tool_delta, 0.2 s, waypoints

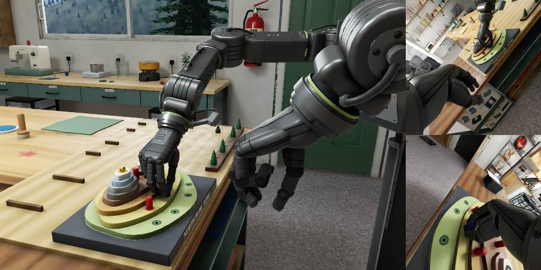R -73 296 596, 1 100 -3, -48 -2 -87, 11, tips 13 25 105, 21 50 106, 5 47 105, -8 34 51, -18 34 46. L 75 183 346, 0 100 0, 86 0 -51, 15, tips 13 -25 105, 20 -54 105, 6 -53 106, -8 -34 56, -18 -33 50. Base. Camera 366, 0 30 96, 100 -1 0

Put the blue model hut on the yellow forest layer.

R500500502500500500502t499499500i499501500m500503500r500500500l500500500 L500500500500500500499t500500500i500501500m500500500r500500500l500500500 B500500500
